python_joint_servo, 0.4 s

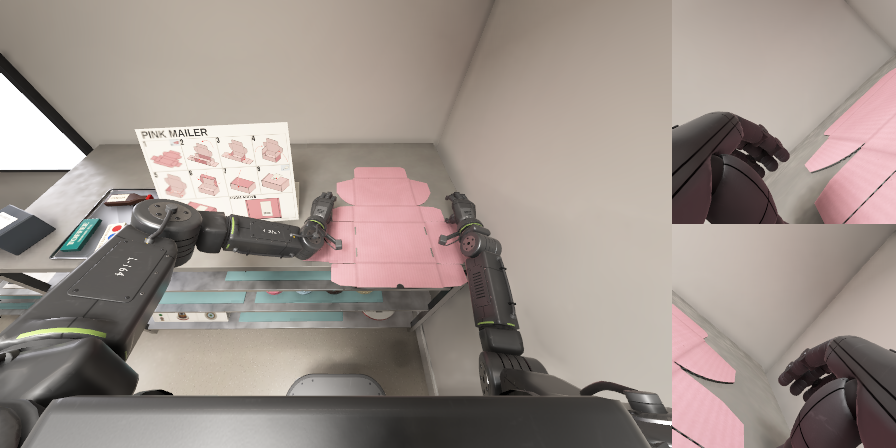R joints 10 19 8 82 35 -17 -18, 628 -373 895, 67 -5 -74, 74 -6 67, 59, tips 12 4 105, 18 76 106, 3 76 105, -10 76 102, -24 78 91. L joints 72 20 -119 83 -24 -57 124, 625 16 895, 63 -16 -76, -74 19 -65, 59, tips 12 -4 104, 18 -76 106, 3 -76 105, -10 -76 102, -24 -78 91. Torso joints 788. Base. Head 0 52. Camera 129 -1 1451, 62 0 -79, 0 -100 0
right.servo_j([0.174, 0.325, 0.133, 1.433, 0.610, -0.288, -0.322])
right.gripper.move(0.059)
right.move_thumb(0.012, 0.004, 0.105)
right.move_index(0.018, 0.076, 0.106)
right.move_middle(0.003, 0.076, 0.105)
right.move_ring(-0.010, 0.076, 0.102)
right.move_little(-0.024, 0.078, 0.091)
left.servo_j([1.261, 0.342, -2.075, 1.451, -0.413, -1.001, 2.166])
left.gripper.move(0.059)
left.move_thumb(0.012, -0.004, 0.104)
left.move_index(0.018, -0.076, 0.106)
left.move_middle(0.003, -0.076, 0.105)
left.move_ring(-0.010, -0.076, 0.102)
left.move_little(-0.024, -0.078, 0.091)
torso.move(0.788)
base.move(0.000, 0.000, 0.000)
head.move(0.001, 0.902)

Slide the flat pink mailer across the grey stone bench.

right.servo_j([0.047, 0.284, 0.190, 1.592, 0.572, -0.326, -0.307])
right.gripper.move(0.063)
right.move_thumb(0.013, 0.000, 0.104)
right.move_middle(0.003, 0.075, 0.105)
left.servo_j([1.257, 0.409, -2.099, 1.610, -0.436, -1.103, 2.145])
left.gripper.move(0.065)
left.move_thumb(0.013, 0.001, 0.104)
left.move_middle(0.003, -0.075, 0.105)
torso.move(0.787)
